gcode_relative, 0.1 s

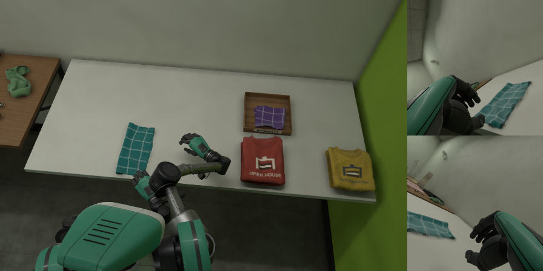R 606 -264 892, 58 47 -67, 57 36 74, 22, tips 15 28 124, 21 66 125, 4 65 126, -13 66 122, -28 68 109. L 479 -70 890, 71 18 -68, -59 -36 -72, 22, tips 15 -28 125, 21 -65 125, 4 -65 125, -13 -66 121, -27 -68 109. Base. Camera -276 -139 2262, 55 -13 -82, -20 -98 2

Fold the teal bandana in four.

T1 G91 G1 X0.0 Y0.0 Z0.0 A0.0 B0.0 C0.0 S22.4
T2 G91 G1 X0.0 Y0.0 Z0.0 A0.0 B0.0 C0.0 S22.7
M100 (base) 1.2 25.0 -2.5
